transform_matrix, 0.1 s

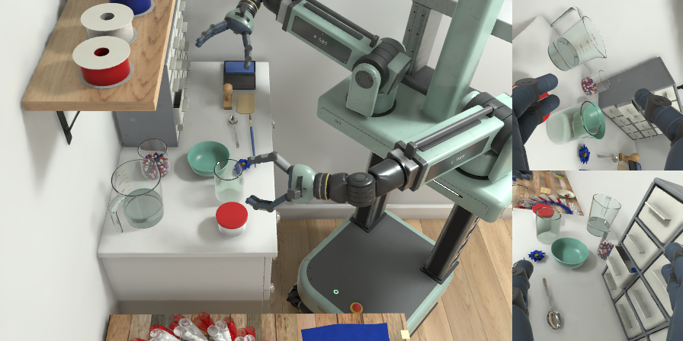R 322 -511 236, 89 33 -33, 43 -83 34, 126, tips 0 -75 146, 12 74 147, -12 74 147. L 577 -141 193, 45 -87 -21, -40 -41 82, 76, tips 0 46 146, 12 -47 147, -12 -47 147. Camera 1140 397 1083, -49 -46 -74, -70 72 1
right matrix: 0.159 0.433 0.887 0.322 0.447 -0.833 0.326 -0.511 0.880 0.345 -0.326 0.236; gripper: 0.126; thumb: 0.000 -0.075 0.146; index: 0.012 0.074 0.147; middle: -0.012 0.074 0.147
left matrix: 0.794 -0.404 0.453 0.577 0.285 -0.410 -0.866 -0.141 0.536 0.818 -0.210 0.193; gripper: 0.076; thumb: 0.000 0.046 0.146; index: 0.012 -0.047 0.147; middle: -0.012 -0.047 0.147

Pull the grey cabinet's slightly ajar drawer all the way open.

right matrix: 0.165 0.400 0.902 0.308 0.465 -0.838 0.286 -0.523 0.870 0.372 -0.324 0.240
left matrix: 0.825 -0.328 0.461 0.558 0.347 -0.349 -0.870 -0.210 0.446 0.878 -0.174 0.196; gripper: 0.066; thumb: 0.000 0.040 0.146; index: 0.012 -0.042 0.147; middle: -0.012 -0.042 0.147
